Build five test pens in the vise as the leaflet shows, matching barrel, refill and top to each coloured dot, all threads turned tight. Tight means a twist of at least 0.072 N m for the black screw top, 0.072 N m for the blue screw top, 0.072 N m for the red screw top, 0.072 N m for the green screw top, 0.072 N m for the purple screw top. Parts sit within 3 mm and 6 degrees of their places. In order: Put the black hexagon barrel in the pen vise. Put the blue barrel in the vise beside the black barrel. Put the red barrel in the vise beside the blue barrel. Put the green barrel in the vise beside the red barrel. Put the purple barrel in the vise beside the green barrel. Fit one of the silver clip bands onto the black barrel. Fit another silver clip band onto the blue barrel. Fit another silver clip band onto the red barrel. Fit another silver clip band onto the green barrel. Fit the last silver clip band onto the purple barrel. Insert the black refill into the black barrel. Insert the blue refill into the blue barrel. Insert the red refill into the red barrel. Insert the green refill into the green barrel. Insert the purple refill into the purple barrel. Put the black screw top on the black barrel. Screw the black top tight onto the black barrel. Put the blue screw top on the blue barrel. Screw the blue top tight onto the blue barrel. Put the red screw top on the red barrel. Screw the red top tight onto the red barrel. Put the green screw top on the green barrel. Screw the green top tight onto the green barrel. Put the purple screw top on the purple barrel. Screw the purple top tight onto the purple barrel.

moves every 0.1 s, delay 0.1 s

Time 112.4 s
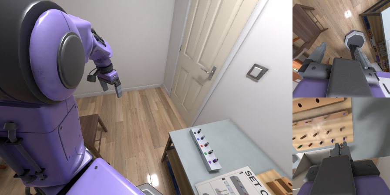C543 R678629169501600500522500402013e600584140 L455587348500600500586500449094e471507270

R486444524e506484503
R477459538500501501500
R470476550
R465489558500502501500
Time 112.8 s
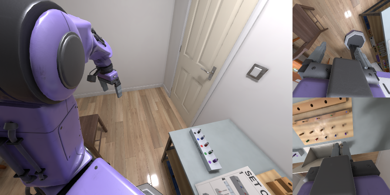C543 R673611177501600500521500402013e601579140 L455587348500600500586500449094e471507270

R464497561
R463500562
R463501561501501501500
R463501561
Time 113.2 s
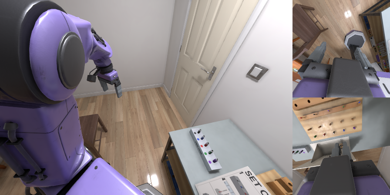C543 R662609196501600499520499402013e603575141 L455587348500600500586500449094e471507269

R463501561501502501500
R463500561
R463500562500502501500
R463501561
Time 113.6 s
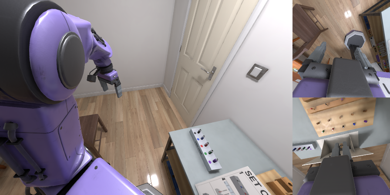C543 R650609216500600500518500402013e609573147 L455587348500600500586500449094e471507269

R463501561500502500500
R463501560
R463500560
R463500560501501500500
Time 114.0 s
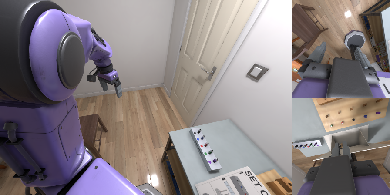C543 R637609237500600499516499401013e619574160 L455587348500600500586500449094e471507269

R463500561
R464500561501502500500
R464500560
R464500560
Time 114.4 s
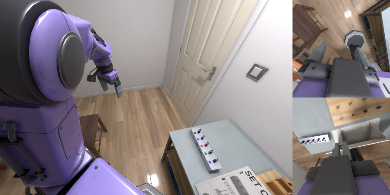C543 R625610257500600499514499401013e627575178 L455587348500600500586500449094e471507269

R464499560501501500500
R464500561501502500500
R466505557e501502561
R469517552e498508554
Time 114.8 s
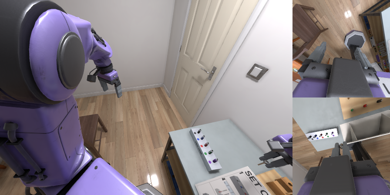C543 R613610277500600499513499401013e629575200 L455587348500600500586500449094e471507269

R477533538e496518537
R487550522e497526517
R496563508e498530502
R500569501e498531495
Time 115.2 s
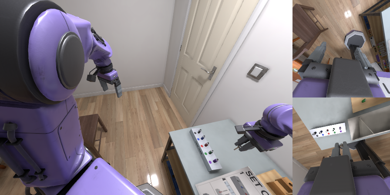C543 R606620289500600499512499401013e628581209 L455587348500600500586500449094e471507269

R502571499e497531494
R502570499e496531494
R501563499e495528496
R501552499
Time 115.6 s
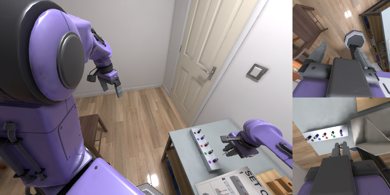C543 R606644289500600500512500401013e627592208 L455587348500600500586500449094e471507269

R501535499
R502519499
hold
hold
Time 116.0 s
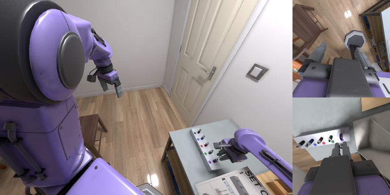C543 R606655289500600500512500401013e626595208 L455587348500600500586500449094e471507270

hold
R500509500
R500518499
R501524499
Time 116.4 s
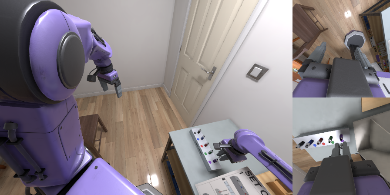C543 R606658289500600500512500401013e626596208 L455587348500600500586500449094e471507269

R502522500
R502518500
R501514500e498507500
R501509500e498507499
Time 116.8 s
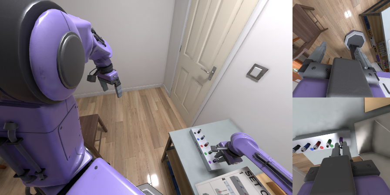C543 R606665289500600500512500401013e625598208 L455587348500600500586500449094e471507269

hold
hold
R500500500
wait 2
R500504500
R500508500
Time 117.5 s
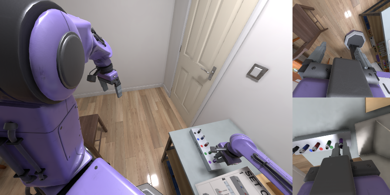C543 R607666289500600500512500401013e625599208 L455587348500600500586500449094e471507269

R500509500
hold
hold
hold
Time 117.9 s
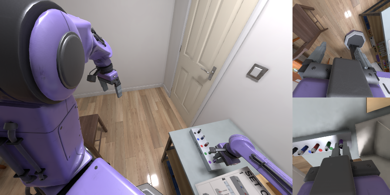C543 R607668289500600500512500401013e625600208 L455587348500600500586500449094e471507270

R499501500500501500511
hold
hold
R500500500
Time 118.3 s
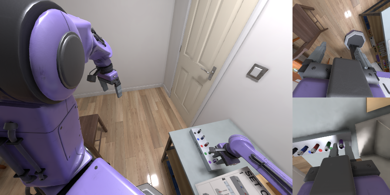C543 R606668289500600500511500401024e624600208 L455587348500600500586500449094e471507269

R500492500
R500478500
R500460500e505485498
R501445500e506480498
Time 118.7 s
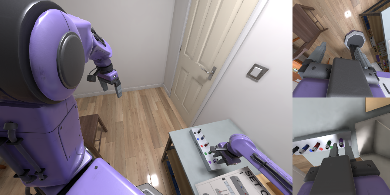C543 R606663289500600500511500401024e625598208 L455587348500600500586500449094e471507269

R501435499e506476500
R502430498499499500500e506474500
R512439491500496499500
R527457480500492497500
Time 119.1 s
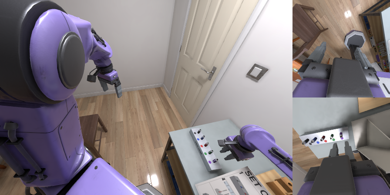C543 R607641289501600501513501401024e627590207 L455587348500600500586500449094e471507269

R543481468500488496500
R552500461500485495500
R556512458501484494500e499496449
R556518458501484494500e496496449
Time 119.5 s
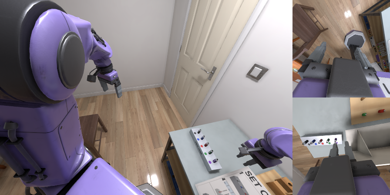C543 R623637277506600502528500404024e628585193 L455587348500600500586500449094e471507270

R556519459502484494500e493495450
R556518459502484494500
R556518459503483494500
R557518459503483494500
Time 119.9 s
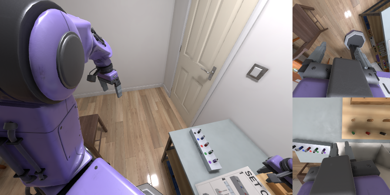C543 R641644263512599506545500411024e626583177 L455587348500600500586500449094e471507269

R556518459503484494500
R556519459503484494500
R555518459504484494500
R555518459504483494500
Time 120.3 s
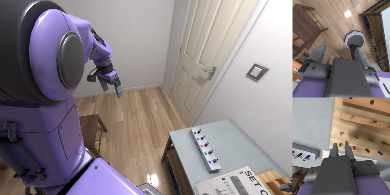C543 R660650250516598513561500421024e622578166 L455587348500600500586500449094e471507270

R555518460505484495500
R555518460505484495500
R550516464504486496500
R540513470503488496500
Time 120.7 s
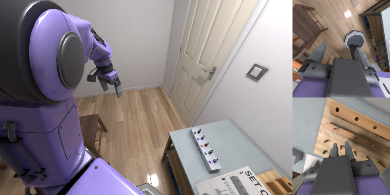C543 R678656237518596521575501433024e620576162 L455587348500600500586500449094e471507270

R527508480503492497500
R514504490502495498500
hold
hold
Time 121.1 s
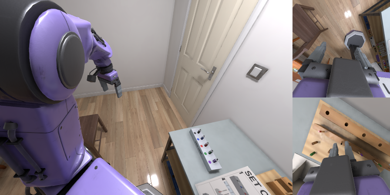C543 R685658232519595525580500439024e620576162 L455587348500600500586500449094e471507270

hold
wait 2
R499507500
R499514500
R499519500
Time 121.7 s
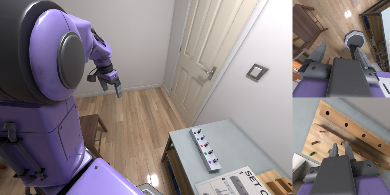C543 R685659232519595525580500439024e620577162 L455587348500600500586500449094e471507270

R500517500
R500512500
hold
hold
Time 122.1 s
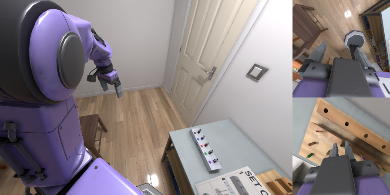C543 R685665232519595525580500439024e621578164 L455587348500600500586500449094e471507269

hold
R500499500500500500476
hold
hold
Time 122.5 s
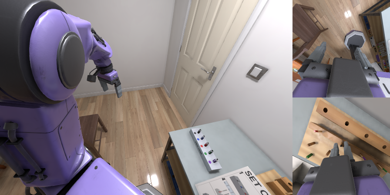C543 R685665232519595525580500439005e621578164 L455587348500600500586500449094e471507270

R500500500
R500498500
R500487500
R500474500
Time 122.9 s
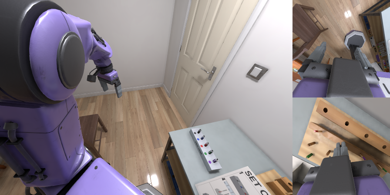C543 R685664232519595525580500439004e621578163 L455587348500600500586500449094e471507269

R500460500
R499453501
R497450504
R493451509e495490494
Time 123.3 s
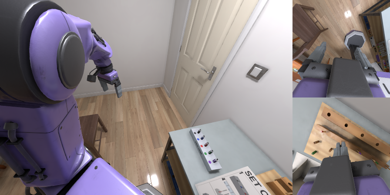C543 R685650232519595525580500439004e619575160 L455587348500600500586500449094e471507270

R484457520500501500500
R474465532
R465479544
R459489552500501500500
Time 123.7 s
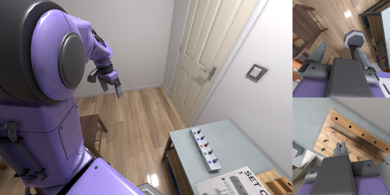C543 R678638241520595525579500439004e619574160 L455587348500600500586500449094e471507270

R456498556500502501500
R456499557
R456500556e513517531
R455500556500501500500e513519534
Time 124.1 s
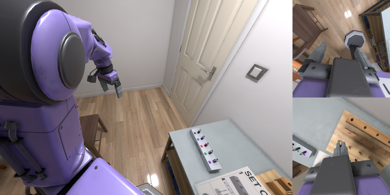C543 R663637259519595524578500437004e623578168 L455587348500600500586500449094e471507270

R455500556e513522539
R455500556500502500500e512521544
R455500556e510520548
R455500556501502500500e507520550
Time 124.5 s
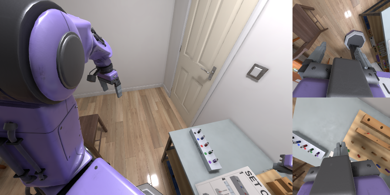C543 R649636278520595524577500436004e627584182 L455587348500600500586500449094e471507269

R455500556
R455500556
R455500556500501499500
R454500556500502499500e493513561
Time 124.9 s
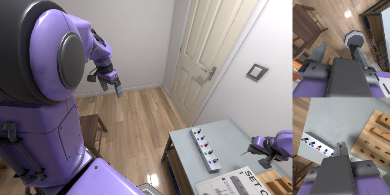C543 R634637297520595524576500435004e628590200 L455587348500600500586500449094e471507269

R455500556e489511561
R455500555501502500500e484511561
R455500555e480506561
R455499555501501500500e476503559
